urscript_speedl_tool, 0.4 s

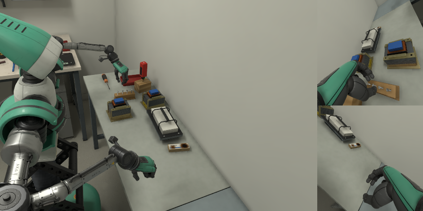R 2 814 617, 0 100 0, 84 0 54, 30, tips 15 25 124, 24 69 126, 6 70 125, -10 40 66, -22 39 59. L -184 858 1408, 1 100 0, -86 0 50, 21, tips 15 -29 124, 23 -65 125, 6 -65 125, -10 -40 65, -21 -39 59. Base. Camera 1005, 5 59 80, 100 -8 0

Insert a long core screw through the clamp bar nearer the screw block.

speedl(in_tool([0.000, 0.000, 0.000, 0.00, 0.00, 0.00]), a=5) # right
rq_move(176) # right
set_thumb([0.000, 0.000, 0.000]) # right
set_index([0.000, 0.000, 0.000]) # right
set_middle([0.000, 0.000, 0.000]) # right
set_ring([0.000, 0.000, 0.000]) # right
set_little([0.000, 0.000, 0.000]) # right
speedl(in_tool([0.028, 0.025, 0.076, 0.00, 0.00, 0.00]), a=5) # left
rq_move(208) # left
set_thumb([0.000, -0.009, 0.000]) # left
set_index([0.000, 0.005, -0.001]) # left
set_middle([0.000, 0.000, 0.000]) # left
set_ring([0.002, 0.000, -0.005]) # left
set_little([-0.002, 0.000, -0.004]) # left
set_base([0.000, 0.000, 0.000])
